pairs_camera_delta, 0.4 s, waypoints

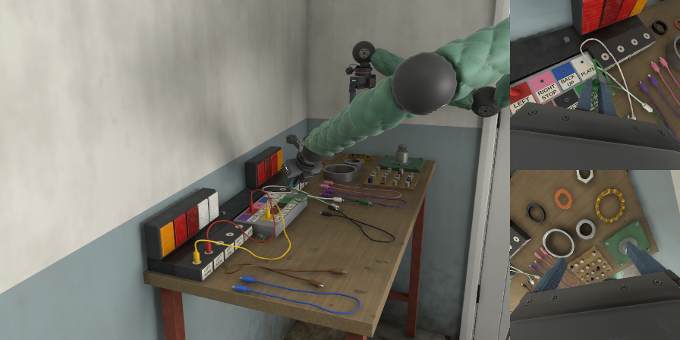R 429 -257 1962, 3 95 30, 74 -22 63, 110. L 119 39 1571, -25 49 83, 92 -14 36, 13. Camera 604, -3 -95 -30

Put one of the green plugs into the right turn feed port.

R: position x=+0 y=+0 z=+0 | L: position x=-12 y=+19 z=+4 rotation rx=-0.1 ry=-0.2 rz=+0.1 grip=-12
